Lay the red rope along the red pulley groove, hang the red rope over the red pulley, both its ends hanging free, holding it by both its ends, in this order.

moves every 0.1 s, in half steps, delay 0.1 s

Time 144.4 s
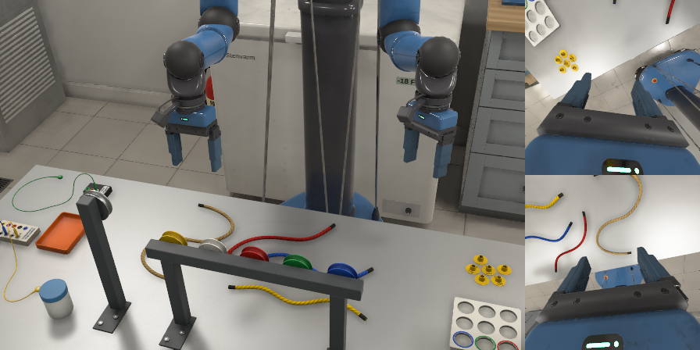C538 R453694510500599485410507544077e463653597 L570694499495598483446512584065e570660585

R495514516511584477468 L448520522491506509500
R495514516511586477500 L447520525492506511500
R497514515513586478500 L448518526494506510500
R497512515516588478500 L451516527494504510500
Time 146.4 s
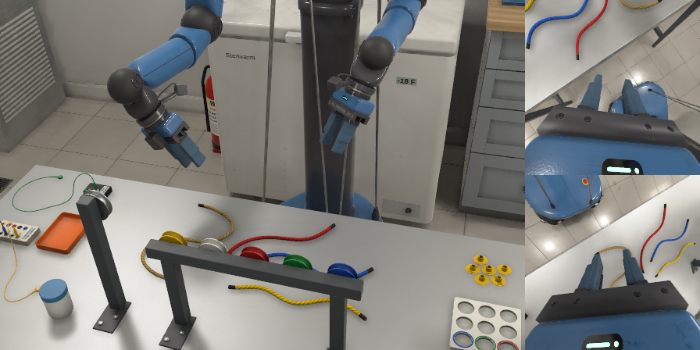C538 R449703526552585498565459436038e453653599 L525704537454583469452507588038e583654628

R497498511548576484500 L482494543500500513500
R497496511550574483500 L484492544502500513500
R498496510545564484500 L489492539501500511500
R499496507537548488500 L490492530500500509500
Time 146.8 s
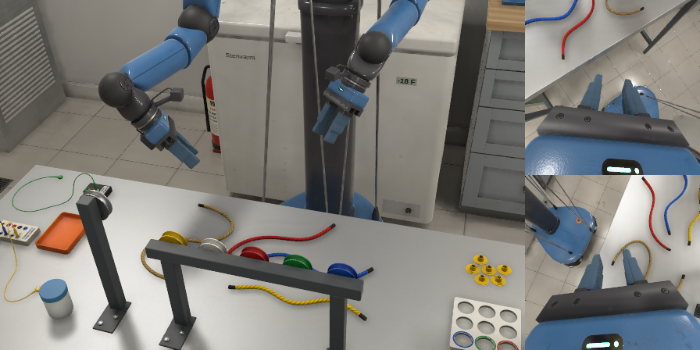C538 R448702528561579497514486402038e451653600 L522703547447579469452502587038e590650635

R498498505523530493500 L495494516501500506500
L499498507
R500500500502502499500
hold
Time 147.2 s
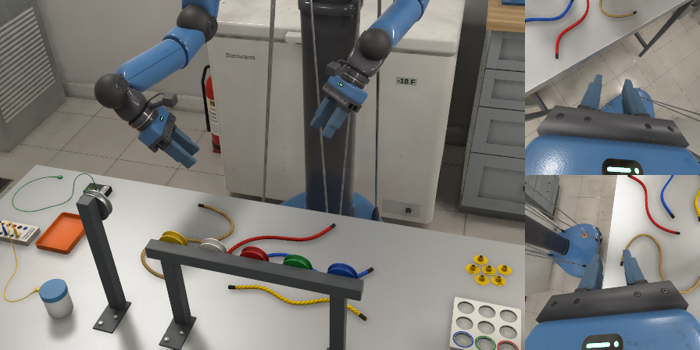C538 R448702529564577497495500400038e450653601 L521702550444577469451500587038e593648637

hold
B502501500
B507505500
B515509500
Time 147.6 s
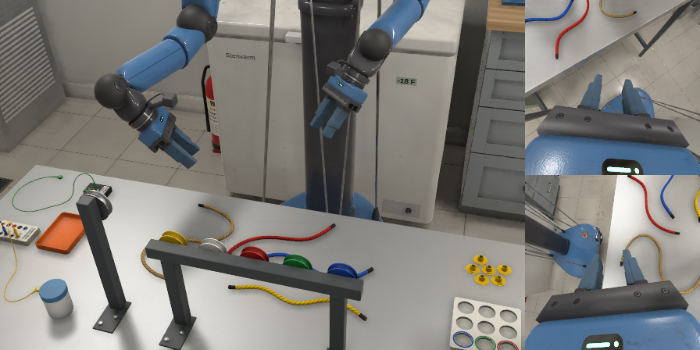C538 R448702529564577497495500400038e450653600 L521702550444577469451500587038e593648637

B522514500
B527517500
B531520500
B535522501
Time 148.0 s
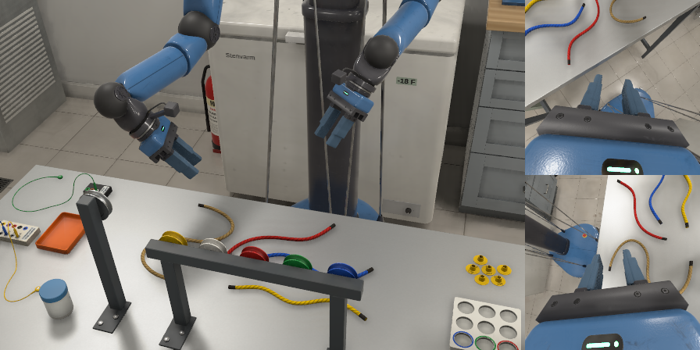C538 R451702517564577497495500400038e452653590 L523702538444577469451500587038e595647627

B537523501
R501500502 B536523500
B534522500
B531520500
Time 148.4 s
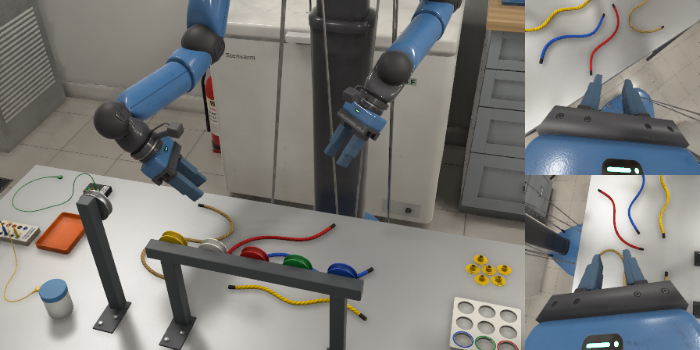C538 R455702498564577497495500400038e456653572 L527702519444577469451500587038e599648609

B527517500
B521513500
B515509500
B507505500
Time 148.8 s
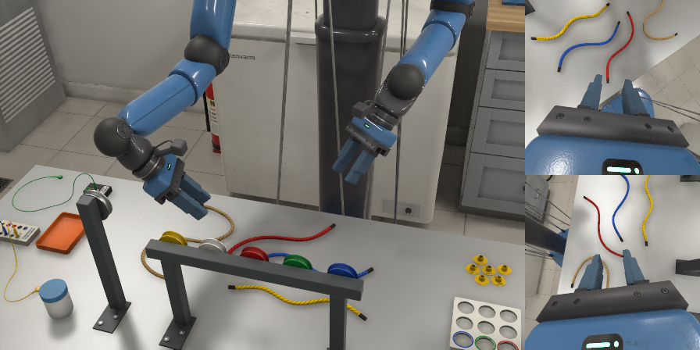C538 R458702485564577497495500400038e459653558 L530702506444577469451500587038e602648595

hold
hold
hold
hold
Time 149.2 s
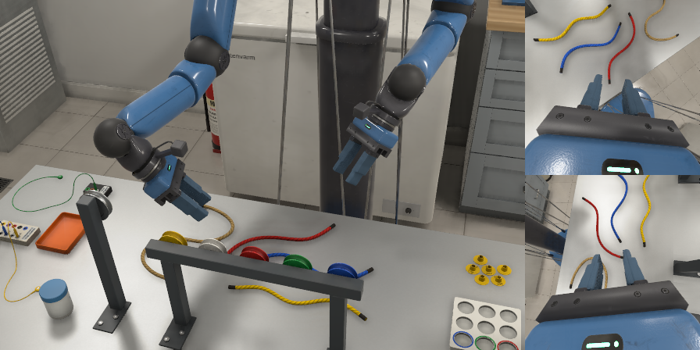C538 R458702485564577497495500400038e459653556 L531702505444577469451500587038e602648593

hold
hold
hold
hold
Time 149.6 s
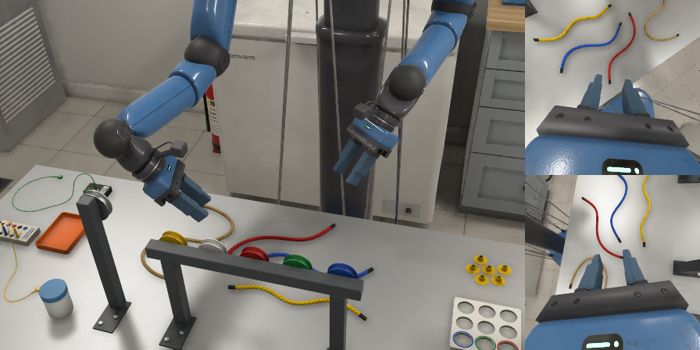C538 R458702484564577497495500400038e459653556 L531702505444577469451500587038e603648593

R502502504 L498504501
R513526500500496500500 L487526493
R525554496500492500500 L475554486
R533578494500490500500 L466578477
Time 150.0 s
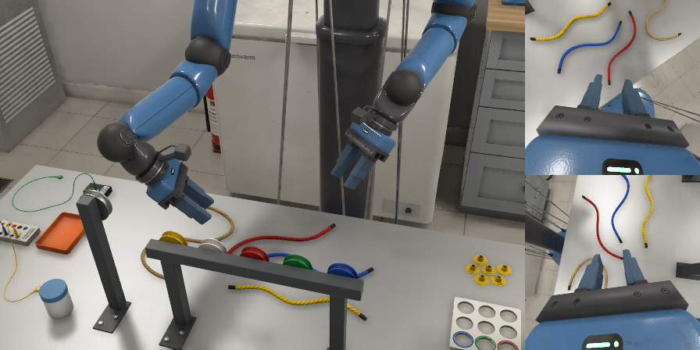C538 R460706484564576498497500400038e460653555 L529706504444577469451500587038e603648591

R537590497500490500500 L465590475500498500500
R533588499500492500500 L469586480
R522574500498494501500 L478574489
R512552501 L488552495
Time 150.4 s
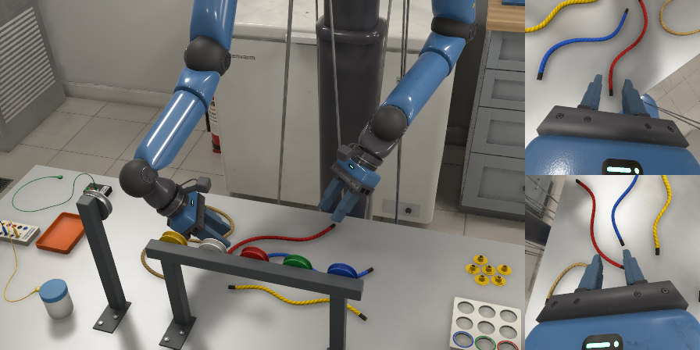C538 R468725483565576503504500400038e460650550 L521725499444577468451500587038e600654580

R505530502 L495530498
R503514501
L501502502
hold
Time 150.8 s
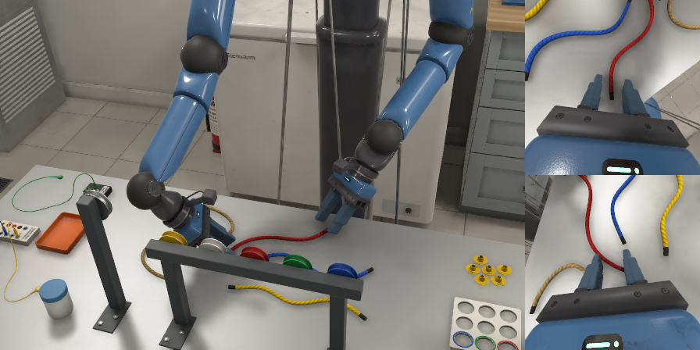C538 R469731484565576503505500400038e459648546 L520731499444577468451500587038e598655576

hold
R499506503 L500508500
R499512503500500500462 L500514500500500500462
R499510503 L500510500
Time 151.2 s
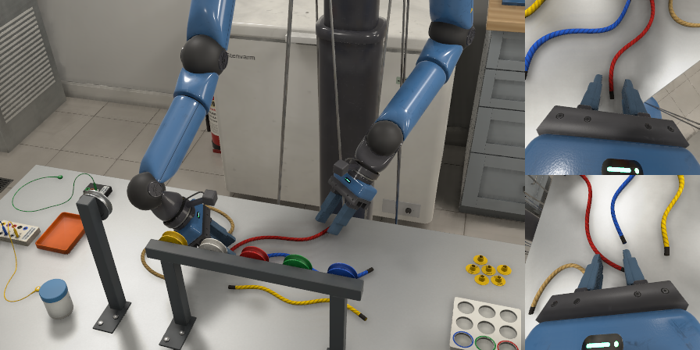C538 R469732484564576503505500400038e459648546 L520732499444577468451500587038e598655576

hold
hold
hold
hold
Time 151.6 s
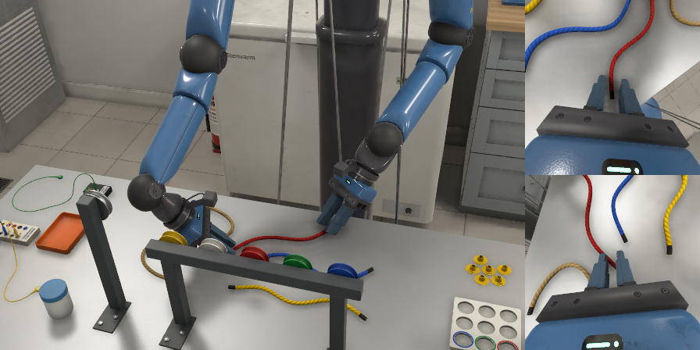C538 R469733484564576503505500400011e459647545 L520733499444577468451500587020e598655576

hold
hold
hold
hold
R500478496500504500500 L499480494498502501500
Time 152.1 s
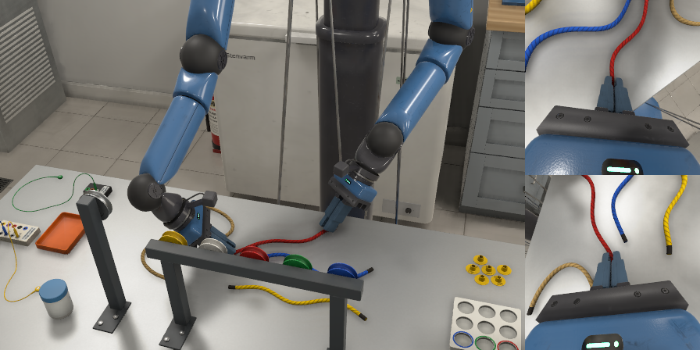C538 R469733484564576503505500400006e459648546 L521733499444577468451500587006e598655576

R500452491500510500500 L498454487
R499426489499514498500 L495426478501504502500
R498406487498520496500 L496410471499508503500
R497400481498524496500 L495404460499510503500
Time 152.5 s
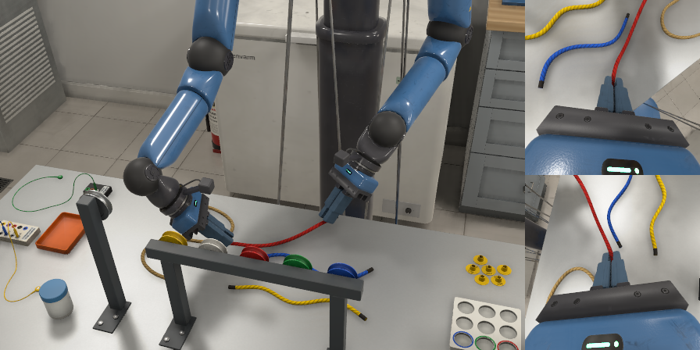C538 R468721482564576497496499400006e462652552 L520721496442576470453500588006e597655577

R496404475500528496500 L492408450499510503500
R493410470499532494500 L491414439499512503500
R494416467499534494500 L490418431498514505500
R493420465499534494500 L490422427498514505500
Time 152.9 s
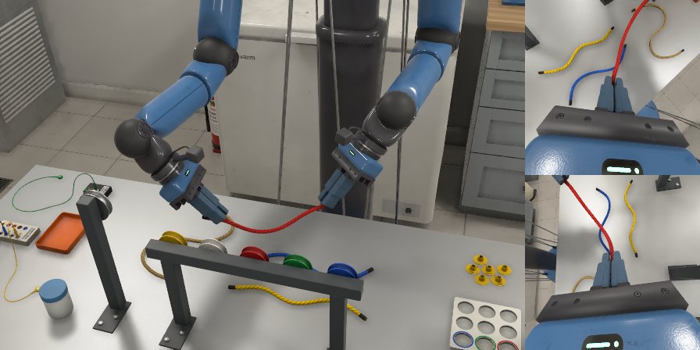C538 R467700477564575482474499403006e464655559 L519701484438574474461500592006e590658573

R493422463497534495500 L490426424499512503500
R490426463498534496500 L490430420499512503500
R490430463500532496500 L489434418499512503500
R492434462498530496500 L489438416499512503500
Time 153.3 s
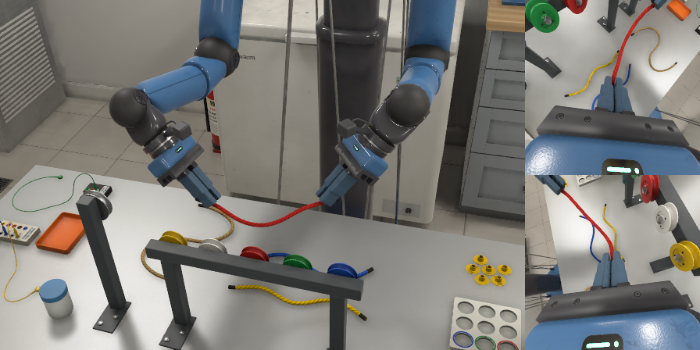C538 R465684469559573465450499413006e464655560 L516685467434572480470500595006e581661556

R490438463498528496500 L489440413499510503500
R489442461498526496500 L489442413497510504500
R490444463498524496500 L491446417497508504500
R492452471498522496500 L492454428499506503500
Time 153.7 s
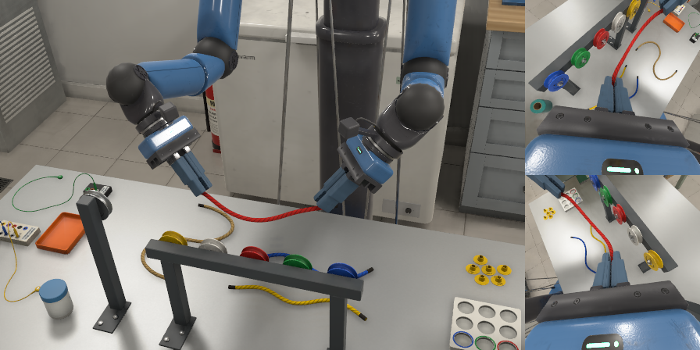C538 R463670460553571453433500425006e464654558 L514672448430570484478500598006e574659533

R493464477499516498500 L492464446499506503500
R496480488500508500500 L497480472
L500492491
R501498502
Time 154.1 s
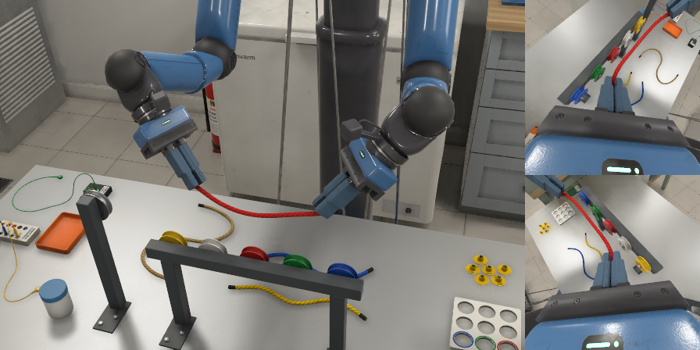C538 R462664456549570448426500432006e463653555 L513666438429569487482500598006e572654519

hold
L499500503
hold
hold
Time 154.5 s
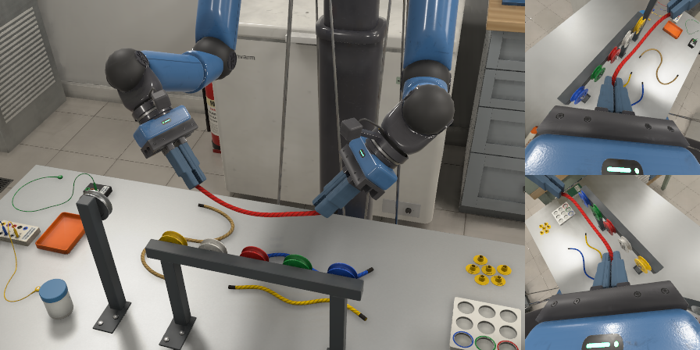C538 R462664456549570448426500432006e463653555 L513666438429569486481500598006e572654519

hold
hold
hold
R495502489 L495500489
R489504474497500499500 L491504478
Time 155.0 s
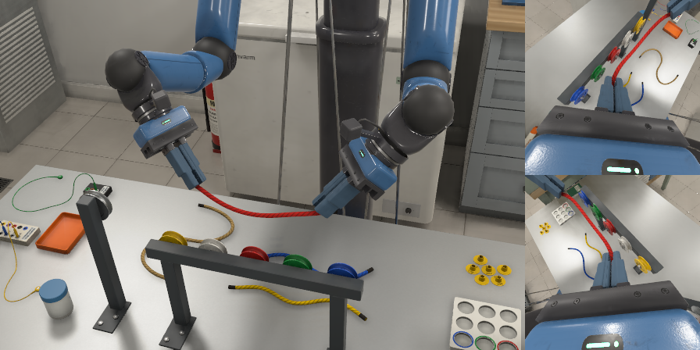C538 R462664456549570448426500432006e463653555 L513666438429569486481500598006e572654519

R485510463 L485510467
R483520457 L484514461
R484526465 L488516468501500497500
R488528477 L491518478
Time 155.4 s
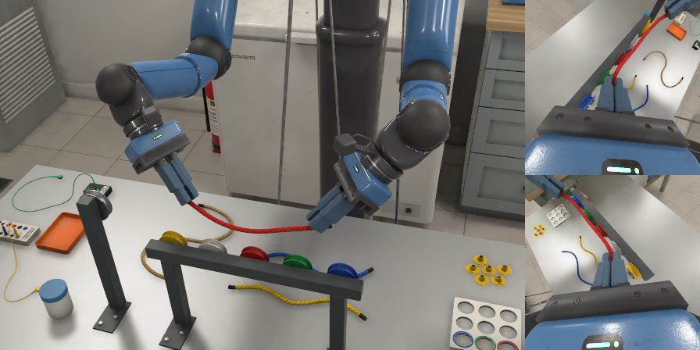C538 R458667448549569447427500432006e461650550 L510668431429569487482500598006e570652513

R495528489 L495524491
R499528498 L500528500
R502524504 L502526504
R503518505 L502518504
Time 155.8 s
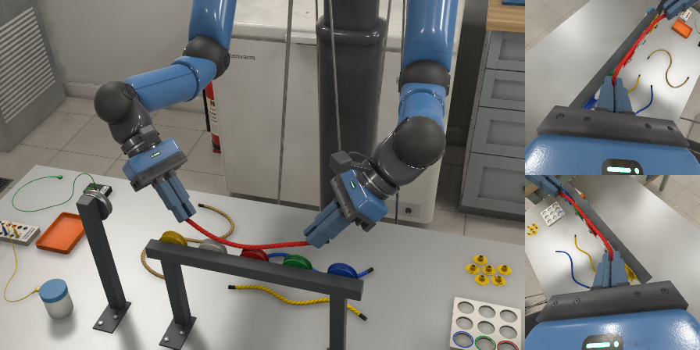C538 R457674445549569447426500432006e460649548 L509674429430570487482500598006e569651512

R501510502
L500502500
L500500500
hold
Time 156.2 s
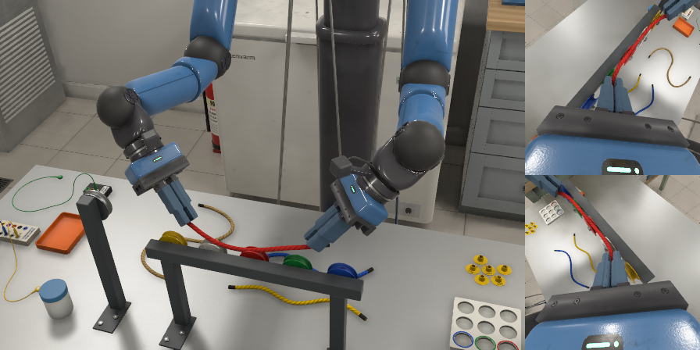C538 R458676446549569447426500432006e461650549 L509676429430570487482500598006e569652512

hold
hold
R501498502
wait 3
R508502521493504495500 L503504514497494511500
R517508538485510488500 L506512529495488521500
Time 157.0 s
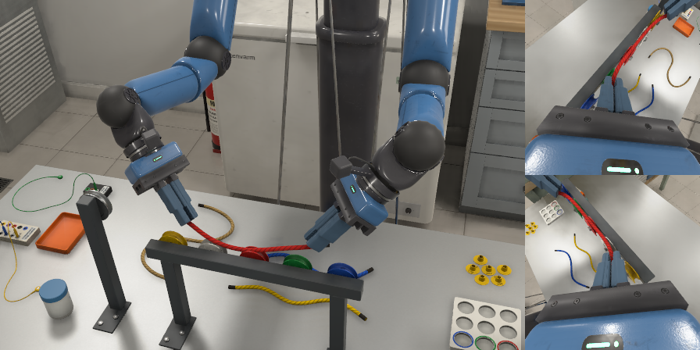C538 R458676446549569447426500432006e461650549 L509676429430570487482500598006e569652512

R525522544480516483500 L505520540494484528500
R529536539477518482500 L500528540492482529500
R527550527476518483500 L494542532490482530500
R523558511474518484500 L489550519490482530500
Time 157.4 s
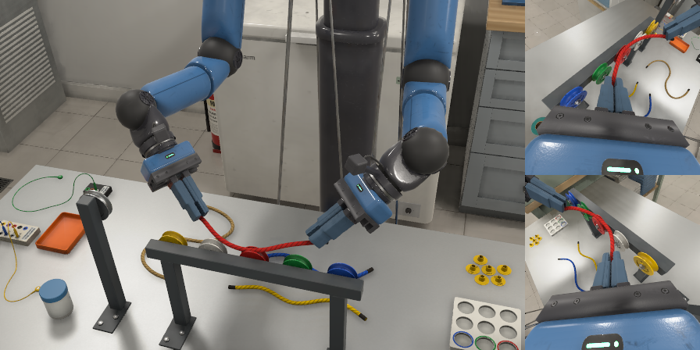C538 R463680454550556433420500440006e467657565 L510680436420555476471500596006e574658528

R521566492474518484500 L482556505490482528500
R518570477474518484500 L476558492487482527500
R518566464474518484500 L468556485487482527500
R518558455474518489500 L463550481489482526500
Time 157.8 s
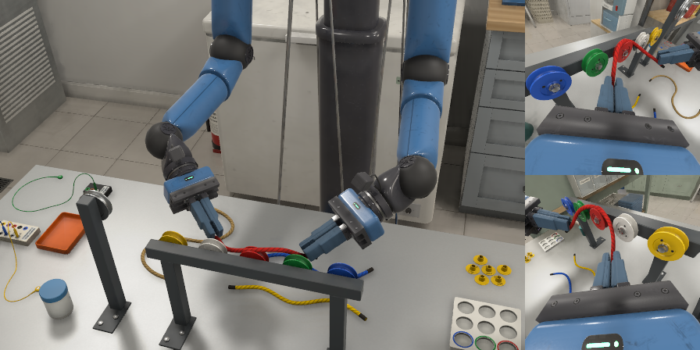C538 R467694453545535418412500452006e472659574 L506692438415534461458500591006e576660538

R518546452480516492500 L469536480489484519500
R517532458486512494500 L478522484493488513500
R511514474 L488508490495494507500
hold
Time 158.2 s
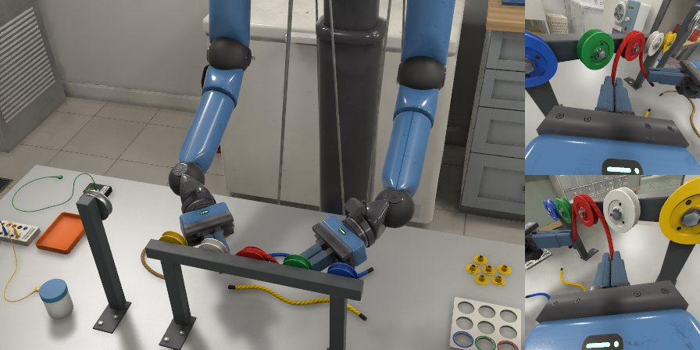C538 R471705444537518409407500462006e471657565 L499700434416518449448500585006e573659534

hold
L499496503
hold
R500500500
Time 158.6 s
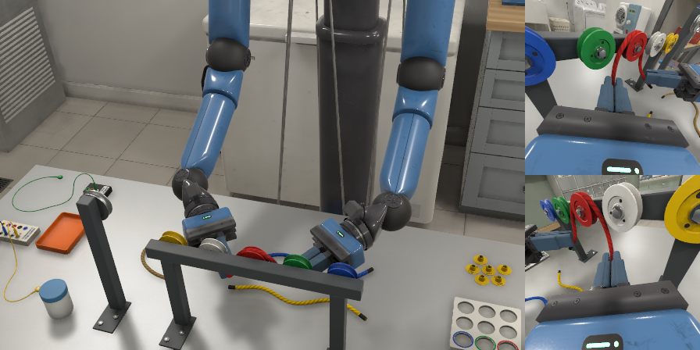C538 R472705443537517409407499463006e470657564 L499701434416517448447500585006e573659533

R500500500500500500520
hold
hold
hold
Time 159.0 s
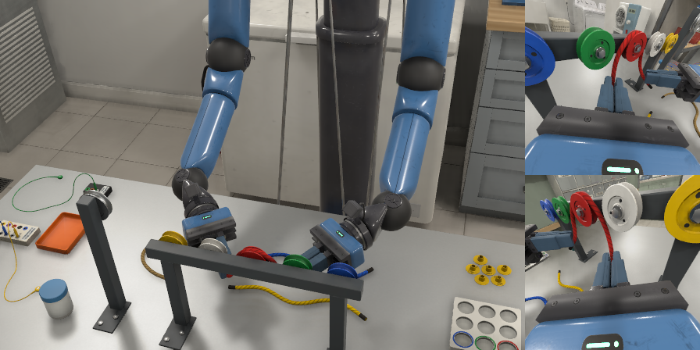C538 R472705443537517409407499463006e471657564 L499701434416517448447500585006e573659533

hold
hold
R497500504
R488498520499500498500
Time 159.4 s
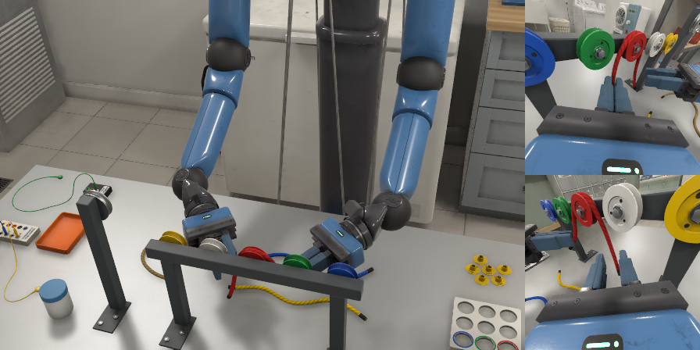C538 R472705443537517409407499463026e471657564 L499701434416517448447500585006e573659533

R483494538499500498474
R494488546503502501500
R517480543508504503500
R553474525514508506500
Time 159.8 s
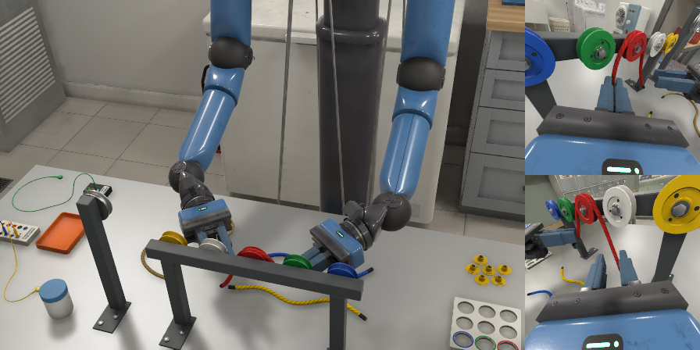C538 R469704449536518409407500463026e472659571 L499701434416517448447500585006e573659533

R575468502516510505500
R575468475511508503500
R561476453505506502500
R537484441
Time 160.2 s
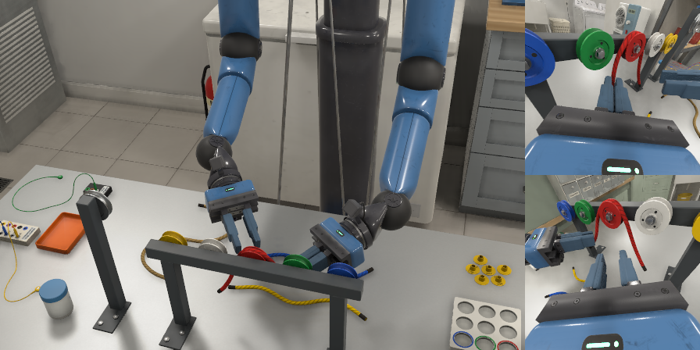C538 R483698451530529409405500469026e477660580 L499700434416517448447500585006e573659533

R513492442500498500500
R496496457
R491498473
R491500482
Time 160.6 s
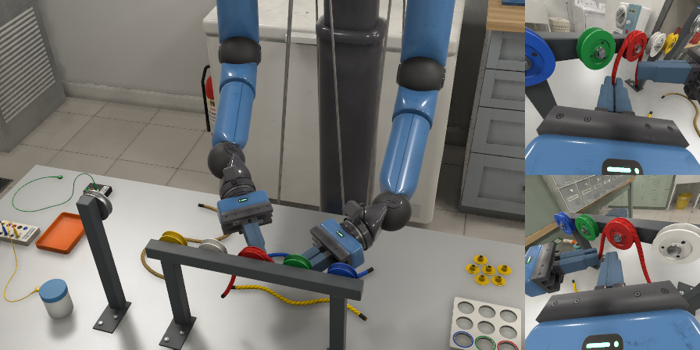C538 R488695438529529409405500469000e477659570 L499701433416517448447500585006e573659533

R494500488
R496500493
hold
hold
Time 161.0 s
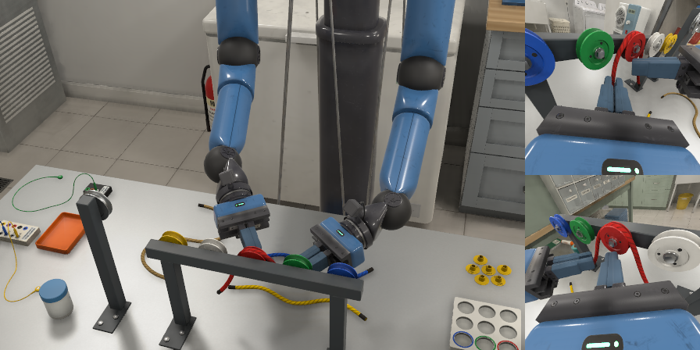C538 R487695436530529409405500469000e476658566 L499700434416517448447500585006e573659533

hold
L499500498500500500520
hold
hold
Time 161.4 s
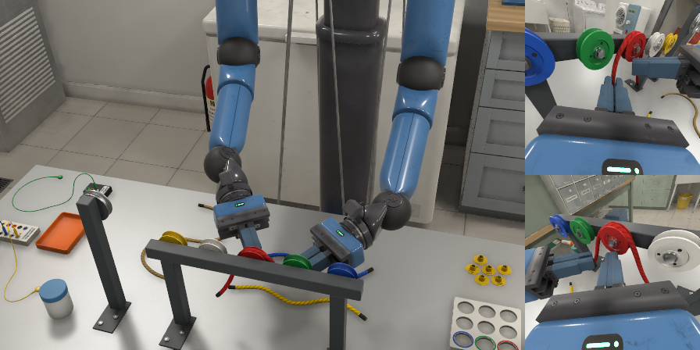C538 R487695436530529409405500469000e476658567 L499700434416517448447500585006e573659533

hold
hold
hold
L504500500502500499500
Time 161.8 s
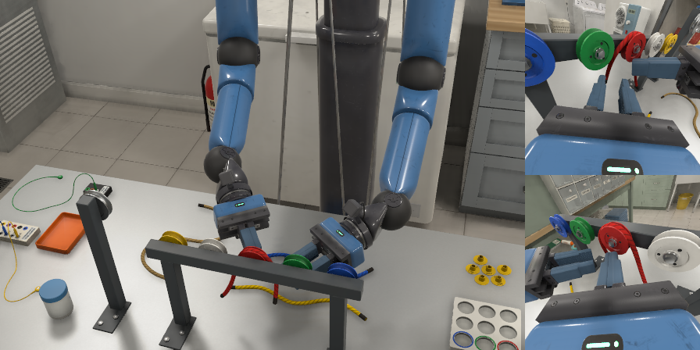C538 R487695436530529409405500469000e476658567 L499700434416517448447500585026e573659533

L516498505502502499500
L529496517500502500540
L541494531499498503540
L540490547497490504540
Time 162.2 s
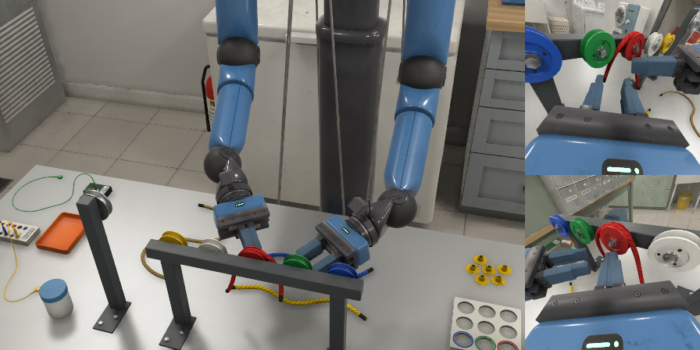C538 R487695436530529409405500469000e476658567 L502700436416517449448500585041e574659536

L528486564492480511539
L517486572489476514500
L509488565491476513500
L504492547494480510500
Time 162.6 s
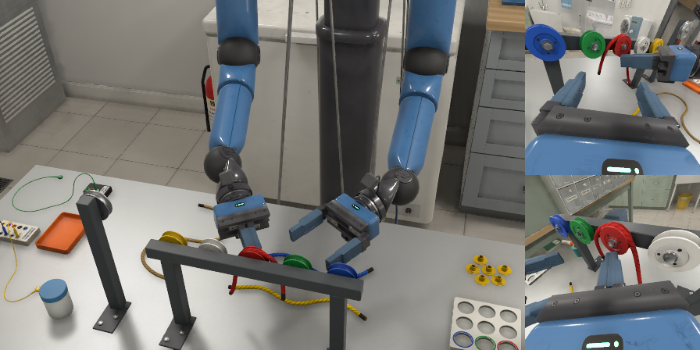C538 R487695436530529409405500469000e476658566 L509697449422509438438500578094e580661554

L502500521496490505500
hold
hold
hold
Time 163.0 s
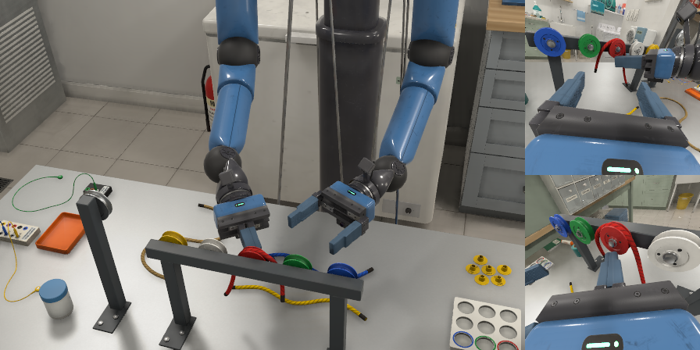C538 R487695436530529409405500469000e476658566 L510696455428504431431500572094e584660561

hold
hold
hold
hold
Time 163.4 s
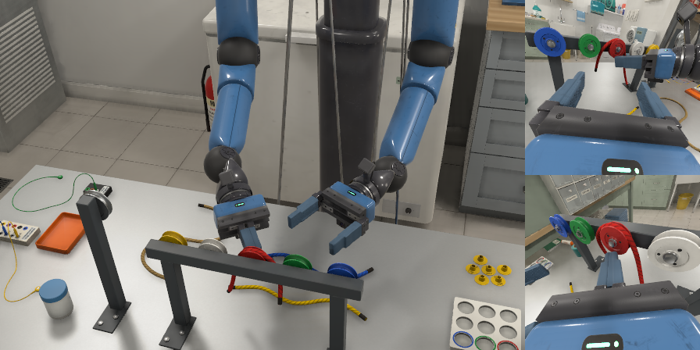C538 R487695436530529409405500469000e476658567 L510696455428503431431500572094e584660561

hold
hold
hold
hold
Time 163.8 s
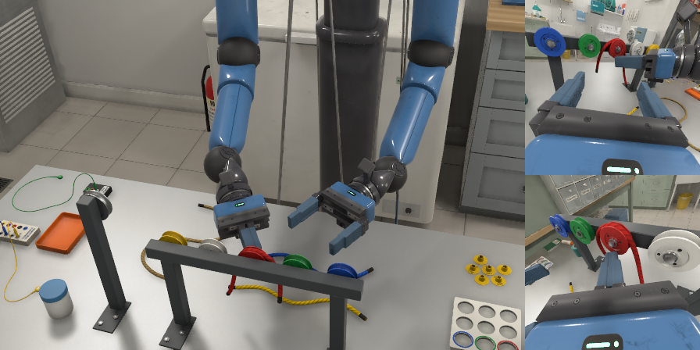C538 R487695436530529409405500469000e476658567 L510696455428503431431500572094e584660561

hold
R495500494
R493500495
R489498497
R486498498
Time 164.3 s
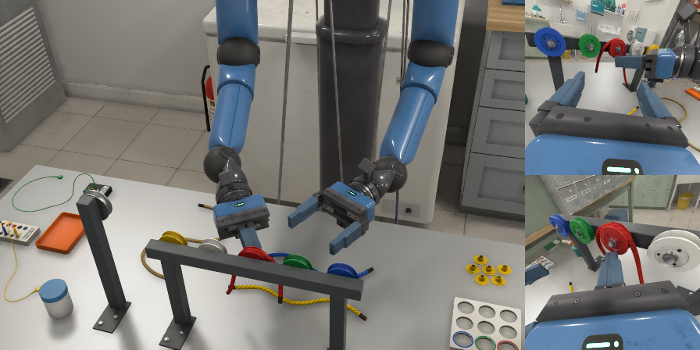C538 R486695436530529409405500469000e476658566 L510696455428503431431500572094e584660561

R483496497
R485494497
R485494497
R487492496
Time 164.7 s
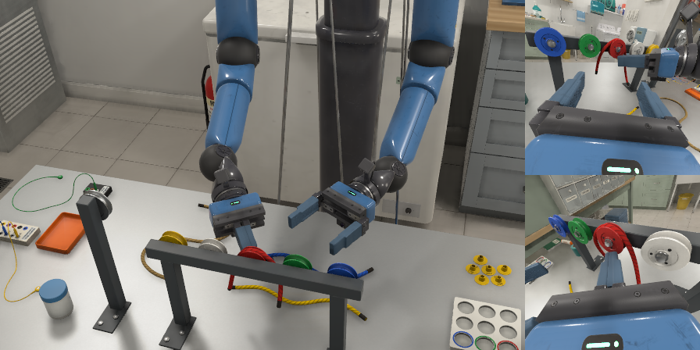C538 R484695437530529409405500469000e476658567 L510696455428503431431500572094e584660561

R489492497
R489494497
hold
R493498495
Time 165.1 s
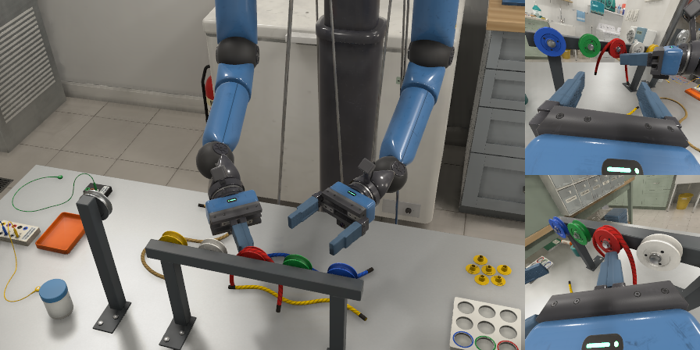C538 R483694437530529409405500468000e475658568 L510696455428503431431500572094e584660561

hold
hold
hold
hold
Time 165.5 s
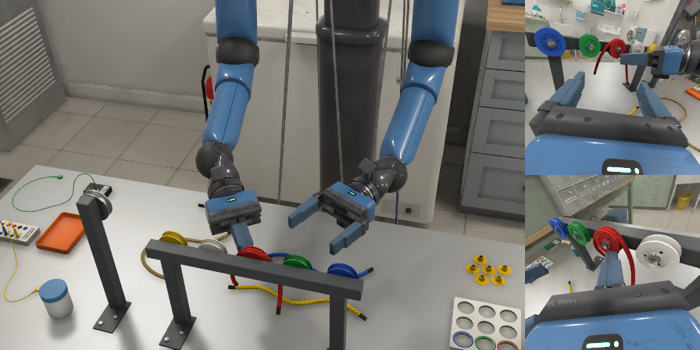C538 R483693437530529409405500468000e475658568 L510696455428503431431500572094e584660561

hold
R493496495
R491494496
R491492496
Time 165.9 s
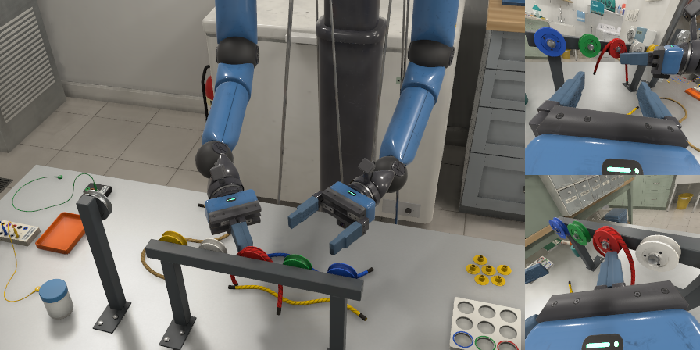C538 R483693438530529409405500469000e475658568 L510696455428503431431500572094e584660561

R491490496
R491490496
R493492495
hold
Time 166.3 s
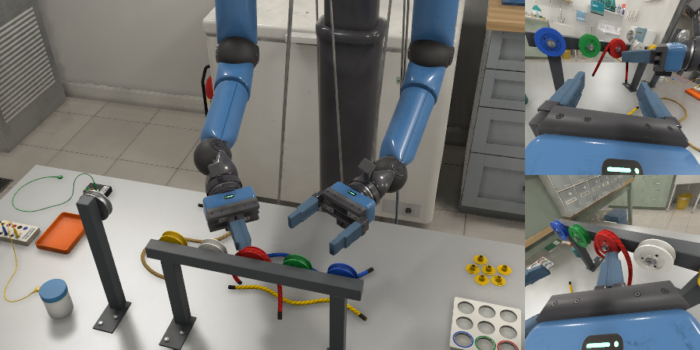C538 R482692438530529409405500469000e475659568 L510696455428503431431500572094e584660561

hold
hold
hold
hold
R495496498
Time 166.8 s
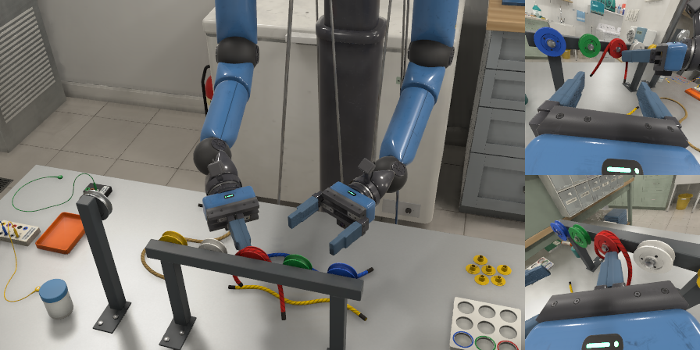C538 R482691438530529409405500469000e475659568 L510696455428503431431500572094e584660561

R497496504
R501500511
R504500521
R504496538
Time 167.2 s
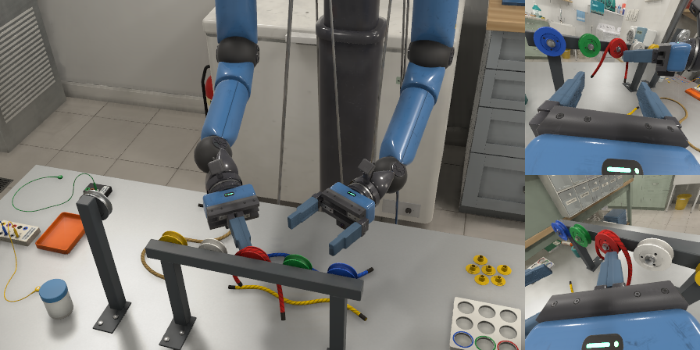C538 R482691439529529409405500469000e475659570 L510696455428504431431500572094e584660561

R502496557500500500540
R495492574500500500540
R485488584499500498540
R477488582499500498540
